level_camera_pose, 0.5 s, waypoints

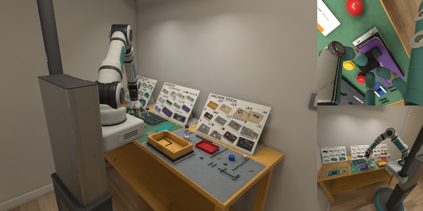R -165 529 1268, 1 100 0, -65 1 76, 23, tips 0 -20 133, 106 -35 135, 11 16 133, -11 16 133, -102 -33 138. Base. Camera 1465, 0 31 95, 100 -1 0
R459632567501600500435501576023t500500500i500500500m500500500r500500500l500500500 B500500500

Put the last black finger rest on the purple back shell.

R442637586500600500437500578008t500504497i502500499m501498500r500497499l499500499
